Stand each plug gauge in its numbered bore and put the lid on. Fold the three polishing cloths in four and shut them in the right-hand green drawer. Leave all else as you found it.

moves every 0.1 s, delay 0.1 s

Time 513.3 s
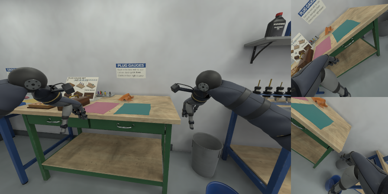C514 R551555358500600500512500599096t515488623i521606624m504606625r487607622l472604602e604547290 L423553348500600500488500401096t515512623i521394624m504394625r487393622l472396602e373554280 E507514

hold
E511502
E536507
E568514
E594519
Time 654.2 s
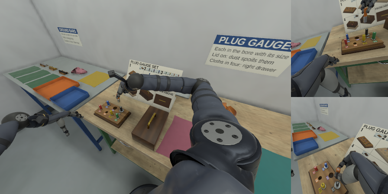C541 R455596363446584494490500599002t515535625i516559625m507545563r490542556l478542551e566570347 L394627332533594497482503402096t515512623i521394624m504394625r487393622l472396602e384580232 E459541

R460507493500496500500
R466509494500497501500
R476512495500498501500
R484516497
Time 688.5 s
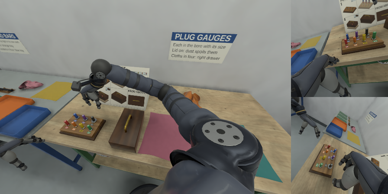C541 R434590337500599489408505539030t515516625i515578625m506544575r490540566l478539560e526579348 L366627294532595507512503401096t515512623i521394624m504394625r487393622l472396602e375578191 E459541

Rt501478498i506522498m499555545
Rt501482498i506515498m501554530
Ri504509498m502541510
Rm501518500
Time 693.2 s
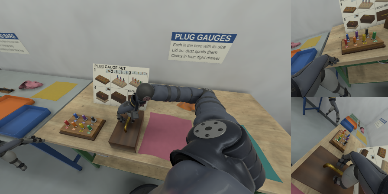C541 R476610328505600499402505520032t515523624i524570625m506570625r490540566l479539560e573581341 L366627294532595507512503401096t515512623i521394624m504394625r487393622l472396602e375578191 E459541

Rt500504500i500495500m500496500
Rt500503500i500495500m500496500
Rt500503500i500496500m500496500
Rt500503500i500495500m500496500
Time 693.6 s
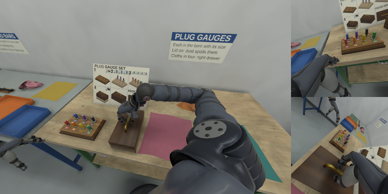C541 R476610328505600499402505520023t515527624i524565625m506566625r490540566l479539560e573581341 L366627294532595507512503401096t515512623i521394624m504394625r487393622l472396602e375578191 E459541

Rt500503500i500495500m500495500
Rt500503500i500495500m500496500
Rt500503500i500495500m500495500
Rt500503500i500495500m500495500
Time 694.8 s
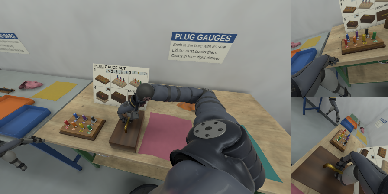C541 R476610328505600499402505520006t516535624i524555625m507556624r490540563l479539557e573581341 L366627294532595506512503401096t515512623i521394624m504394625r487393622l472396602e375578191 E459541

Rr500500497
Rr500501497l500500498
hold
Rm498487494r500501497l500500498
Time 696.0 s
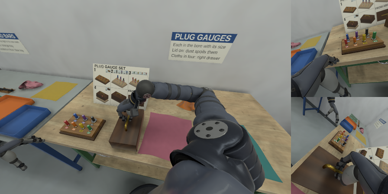C541 R476606328505600499402505520006t515535624i524555626m507556625r490542556l478541551e572579342 L366627294532595506512503401096t515512623i521394624m504394625r487393622l472396602e375578191 E459541

R500486500
R500490500m501489494
R500494499
hold
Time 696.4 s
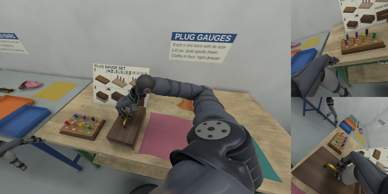C541 R476601328505600499402505520006t516534624i523555626m505555625r490543556l478542551e571578343 L366627294532595507512503401096t515512623i521394624m504394625r487393622l472396602e375578191 E459541

hold
hold
hold
hold
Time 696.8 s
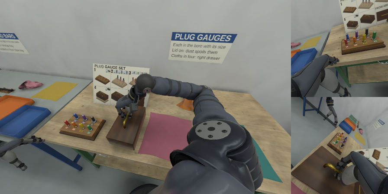C541 R476600328505600499402505520006t516534624i523555626m506555625r490543556l478542551e570578343 L366627294532595507512503401096t515512623i521394624m504394625r487393622l472396602e375578191 E459541

Rt502528488
hold
hold
R499496500
R498491500
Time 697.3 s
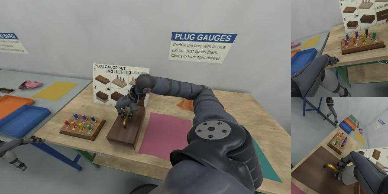C541 R476600328505600499402505520006t515535624i523555626m506555625r490543556l478542551e570578343 L366627294532595507512503401096t515512623i521394624m504394625r487393622l472396602e375578191 E459541

R496484501
R494479501
R490477501
R487479501500501500500
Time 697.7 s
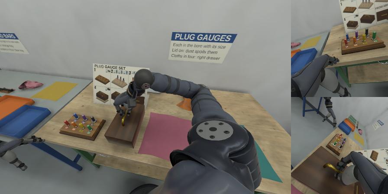C541 R474595328505600499402505520006t515535624i523555626m506555625r490543556l478542551e566577345 L366627294532595506512503401096t515512623i521394624m504394625r487393622l472396602e375578191 E459541

R485485501500505500500
R484491501500510501500
R481494502500514501500
R477496502500516501500
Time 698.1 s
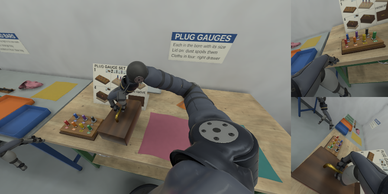C541 R468588329505600499404505527006t515535624i523555626m506555625r490543556l478542551e556577348 L366627294532595506512503401096t515512623i521394624m504394625r487393622l472396602e375578191 E459541

R474497502501517501500
R473498502501517501500
R472498502501517501500
R473499502500517501500e466492501
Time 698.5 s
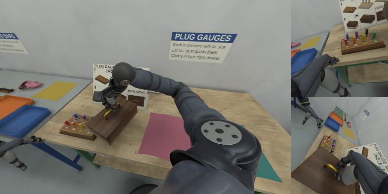C541 R458588330503600498413503549006t515535624i523555626m506555625r490543556l478542551e541577350 L366627294532595506512503401096t515512623i521394624m504394625r487393622l472396602e375578191 E459541

R473499502500517501500e470483502
R474498503501518501500e470481501
R473498502501517501500e470480500
R473499502500517500500e469480498
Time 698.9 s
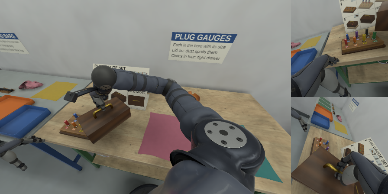C541 R446588331501600498429503570006t515535624i523555626m506555625r490543556l478542551e528572350 L366627294532595506512503401096t515512623i521394624m504394625r487393622l472396602e375578191 E459541

R473499502500517500500e469480496
R473499502500517501500e470481494
R474499502501517501500e471480493
R474499502501517500500t501527488e470479491
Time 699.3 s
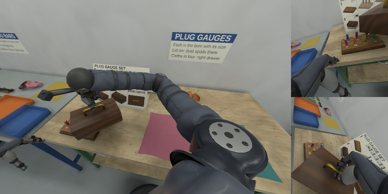C541 R434588332500600497449502586006t515535624i523555626m506555625r490543556l478542551e515564349 L366627294532595506512503401096t515512623i521394624m504394625r487393622l472396602e375578191 E459541

R473499502500517500500e468479488
R472499502500517500500e468481487
R473499502500517500500e469482484 Le500499500
R474499502500517500500e470482482
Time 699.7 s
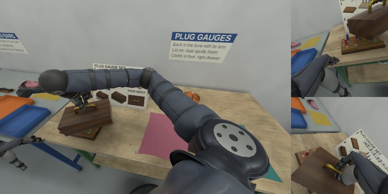C542 R422588333500600498472502596006t514535624i523555626m506556625r490543556l478542551e501555344 L366627294532595507512503401096t515512623i521394624m504394625r487393622l472396602e375578191 E459541

R474499502500517501500e470483480
R475499502501516501500e471482478
R479500502501514500500e475485479
R483501501500512500500e480488481
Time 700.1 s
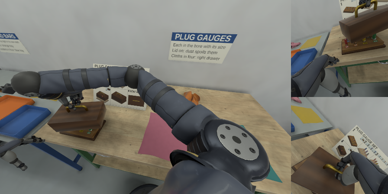C541 R411589334499600498497502600006t514535624i523555626m506556625r490543556l478542551e488548335 L366627294532595507512503401096t515512623i521394624m504394625r487393622l472396602e375578191 E459541

R488503501500509501500e486491486
R492507501500505501500e491497491
R495510501500503500500e494502494
R497514501500502500500
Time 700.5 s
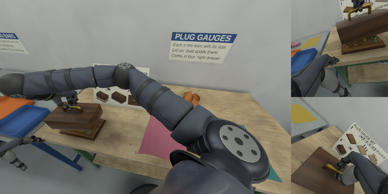C541 R405591335499600498510502599006t514535624i523555626m506556625r490543556l478542551e482544329 L366627294532595507512503401096t515512623i521394624m504394625r487393622l472396602e375578191 E459541

R497515500
R498514500501501500500
R499511500t504527488m499487493
R499508500500501501500
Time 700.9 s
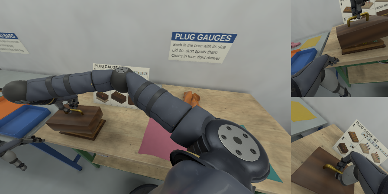C541 R403597335499600498513502599006t514535624i523555626m506556625r490543556l478542551e480548328 L366627294532595507512503401096t515512623i521394624m504394625r487393622l472396602e375578191 E459541

hold
R500500499
hold
hold
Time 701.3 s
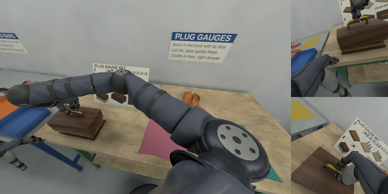C541 R403600336498600498514502599006t514535624i523555626m506556625r490543556l478542551e480549327 L366627294532595507512503401096t515512623i521394624m504394625r487393622l472396602e375578191 E459541

hold
R501500500500502499500
R501501500500503499500
R501501499501503499500
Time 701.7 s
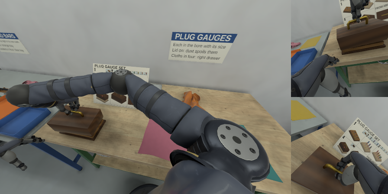C541 R403600336499600498515502599006t514535624i523555626m506556625r490543556l478542551e479549327 L366627294532595507512503401096t515512623i521394624m504394625r487393622l472396602e375578191 E459541

R501501499501504499500
R501501499501504499500
R501501499501503499500
hold
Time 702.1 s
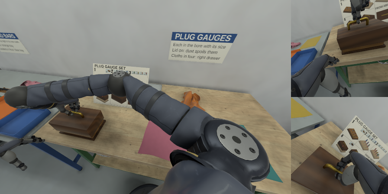C541 R403601335500600499520501598006t514535624i523555626m506556625r490543556l478542551e478550325 L366627294532595507512503401096t515512623i521394624m504394625r487393622l472396602e375578191 E459541

hold
hold
hold
hold
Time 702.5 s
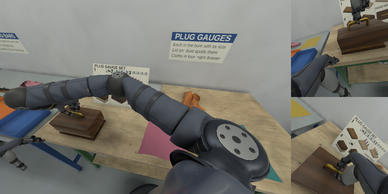C541 R403601335501600500521500598006t514535624i523555626m506556625r490543556l478542551e477550325 L366627294532595507512503401096t515512623i521394624m504394625r487393622l472396602e375578191 E459541

R501498500
hold
hold
hold
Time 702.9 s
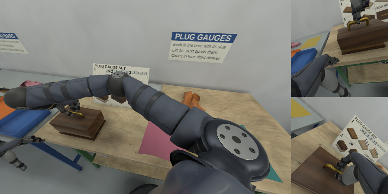C541 R403601335501600500521500598006t514535624i523555626m506556625r490543556l478542551e477550325 L366627294532595507512503401096t515512623i521394624m504394625r487393622l472396602e375578191 E459541

hold
R500499500
R500499501
hold
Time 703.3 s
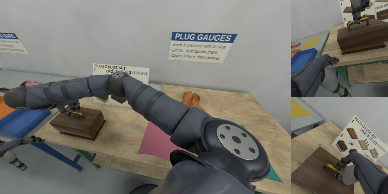C541 R403601335501600500521500598006t514535624i523555626m506556625r490543556l478542551e477550325 L366627294532595507512503401096t515512623i521394624m504394625r487393622l472396602e375578191 E459541

R500500500
R500501500
R500502500
R501502500
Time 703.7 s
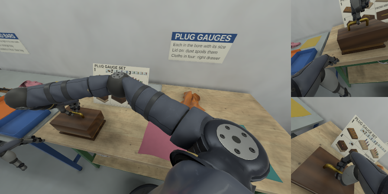C541 R403602336501600500521500598006t514535624i523555626m506556625r490543556l478542551e477551325 L366627294532595507512503401096t515512623i521394624m504394625r487393622l472396602e375578191 E459541

R501502500
R501502500
hold
R500501499
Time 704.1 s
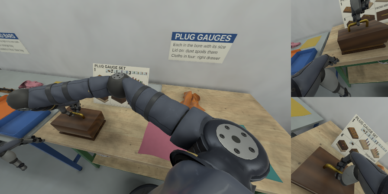C541 R403603336501600500521500598006t514535624i523555626m506556625r490543556l478542551e477552325 L366627294532595507512503401096t515512623i521394624m504394625r487393622l472396602e375578191 E459541

hold
hold
hold
R501500500
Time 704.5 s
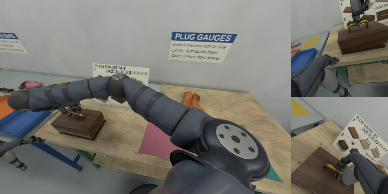C541 R403604336501600500521500598006t514535624i523555626m506556625r490543556l478542551e477552325 L366627294532595507512503401096t515512623i521394624m504394625r487393622l472396602e375578191 E459541

R501502500
R501503500
R500503500
R500503500
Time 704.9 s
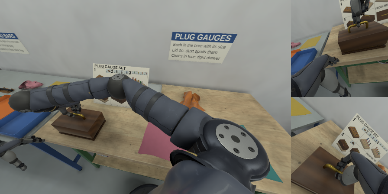C541 R403605336501600500521500598006t514535624i523555626m506556625r490543556l478542551e477553325 L366627294532595507512503401096t515512623i521394624m504394625r487393622l472396602e375578191 E459541

R500503499
R501502499
R501502500
R501503500
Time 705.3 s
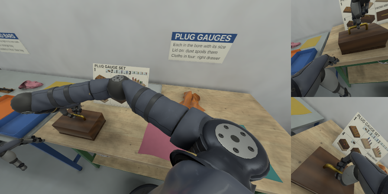C541 R403607336501600500521500598006t514535624i523555626m506556625r490543556l478542551e477554325 L366627294532595507512503401096t515512623i521394624m504394625r487393622l472396602e375578191 E459541

R500503500
R500503500t503526489
hold
R500503500499500500500
hold
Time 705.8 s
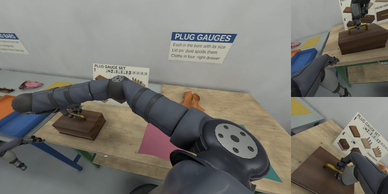C541 R403608336501600500521500598005t514535624i523555626m506556625r490543556l478542551e476554325 L366626294532595507512503401096t515512623i521394624m504394625r487393622l472396602e375578191 E459541

hold
hold
Rt502519492i498486494m500491496
Rt500516493i498486494m500492496
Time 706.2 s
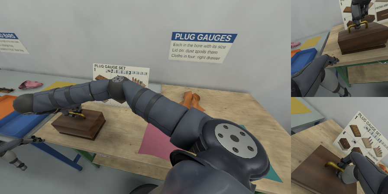C542 R403609336501600499521500598000t515543621i522552624m505549622r490543556l478542551e477555325 L366627294532595506512503401096t515512623i521394624m504394625r487393622l472396602e375578191 E459541

Rt500517493
Rt500519492i496488495m499492496
R501498500i496490496
Rt500520491m498492496
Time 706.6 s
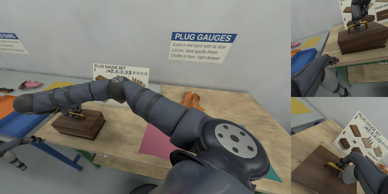C541 R403609336501600499521500598000t516542622i525549624m507548622r490543556l478542551e477555325 L366626294532595507512503401096t515512623i521394624m504394625r487393622l472396602e375578191 E459541

Rt500520491i496488495
Rm498491495
R500499499
R500501499
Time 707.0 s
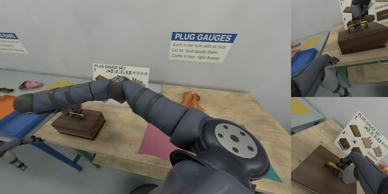C541 R403608336501600499521500598000t515542622i525550625m505547622r490543556l478542551e477555325 L366627294532595507512503401096t515512623i521394624m504394625r487393622l472396602e375578191 E459541

R500502499t500521491i495487495
R501503500
R501503500
R501503499t500522490i496484493e499497500
